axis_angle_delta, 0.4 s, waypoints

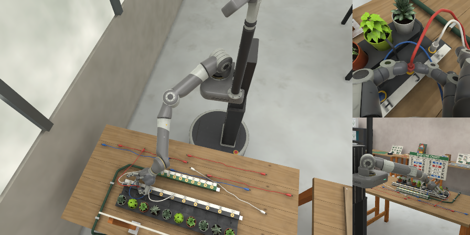R 457 784 61, 56 49 -67, 66 -75 0, 7, tips 0 -18 157, 30 96 176, 0 13 159, -30 95 177. Base. Camera -3 1033 1547, 19 -47 -86, -97 -23 -9

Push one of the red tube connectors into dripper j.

position: 0.0 0.0 -0.6; rotation: -0.08 -0.89 0.45 0.5; gripper: 0.0; thumb: 0.0 1.6 -0.9; index: 0.0 0.0 0.0; middle: 0.0 -2.6 -1.7; ring: 0.0 0.1 -0.1
base: 0.0 0.0 0.0
